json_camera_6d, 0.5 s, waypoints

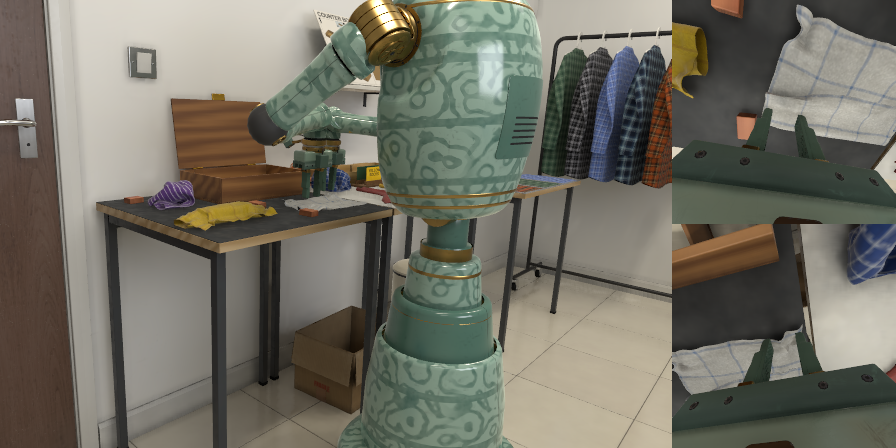R -29 -121 1695, -8 97 24, 65 -14 74, 33. L -70 -88 1480, -6 97 25, 67 -15 73, 33. Base. Camera 1094, 4 -97 -22
{"right": {"position": [-0.029, -0.121, 1.695], "rotation": [-0.753, -0.216, 0.621, 0.653, -0.135, 0.745], "gripper": 0.033}, "left": {"position": [-0.070, -0.088, 1.480], "rotation": [-0.743, -0.216, 0.634, 0.667, -0.147, 0.731], "gripper": 0.033}, "base": [0.000, 0.000, 0.000]}

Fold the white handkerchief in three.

{"right": {"position": [-0.031, -0.108, 1.698], "rotation": [-0.753, -0.217, 0.621, 0.653, -0.136, 0.745], "gripper": 0.033}, "left": {"position": [-0.082, -0.063, 1.494], "rotation": [-0.744, -0.211, 0.634, 0.665, -0.146, 0.732], "gripper": 0.033}, "base": [0.000, 0.000, 0.000]}
